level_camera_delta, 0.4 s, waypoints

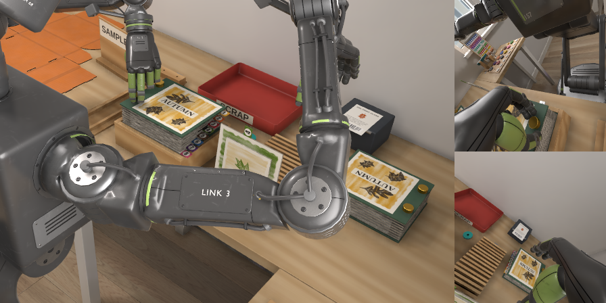R 202 528 881, -1 100 1, 60 0 80, 96, tips 15 -12 123, 21 106 124, 4 106 125, -13 107 122, -28 104 102. L -161 718 1121, 1 100 0, -20 1 98, 27, tips 15 -26 124, 24 -68 125, 7 -68 125, -10 -40 66, -21 -39 60. Base. Camera 1632, 4 62 79, 100 -7 0

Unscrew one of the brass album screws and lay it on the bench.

R500500500500500500500 L500500500501499500491t500496500i500504500m499505500r500500500l500500499 B500500500
